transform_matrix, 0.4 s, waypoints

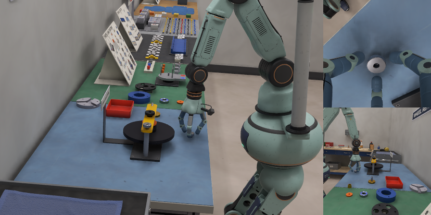R 310 88 884, 1 0 -100, 93 37 1, 43, tips 0 -30 147, 25 15 147, -26 14 146. Base. Camera 353 1841 1648, 4 -93 -36, -100 -7 6
matrix: -0.374 0.927 0.007 0.310 0.927 0.374 0.000 0.088 -0.002 0.006 -1.000 0.884; gripper: 0.043; thumb: 0.000 -0.030 0.147; index: 0.025 0.015 0.147; middle: -0.026 0.014 0.146
base: 0.000 0.000 0.000

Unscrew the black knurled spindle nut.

matrix: -0.057 0.998 0.010 0.329 0.998 0.057 0.005 0.100 0.004 0.010 -1.000 0.933; gripper: 0.053; thumb: 0.000 -0.034 0.147; index: 0.030 0.018 0.147; middle: -0.030 0.017 0.147
